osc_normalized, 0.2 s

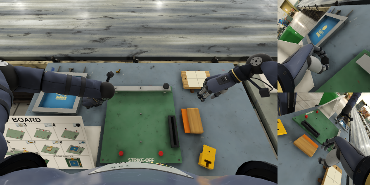R 425 -308 143, 0 0 -100, -18 98 0, 35, tips 15 22 124, 24 72 125, 6 72 125, -10 40 66, -21 39 59. L 427 243 36, 0 0 -100, -18 -98 0, 26, tips 15 -26 124, 24 -67 125, 5 -66 125, -10 -40 60, -21 -40 54. Base. Head 2 60. Camera 117 2 704, 50 2 -87, 3 -100 0

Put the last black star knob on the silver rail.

[0.000, 0.000, 0.000, 0.000, 0.000, 0.000, 0.27, 0.000, 0.000, 0.000, 0.000, 0.000, 0.000, 0.000, 0.000, 0.000, 0.000, 0.000, 0.000, 0.000, 0.000, 0.000, 0.000, 0.000, 0.065, 0.000, 0.000, 0.000, 0.77, 0.000, 0.000, 0.000, 0.000, 0.000, 0.000, 0.000, 0.000, 0.000, 0.000, -0.003, -0.008, -0.003, 0.001, -0.009, 0.000, 0.000, 0.000, 0.000, 0.000]
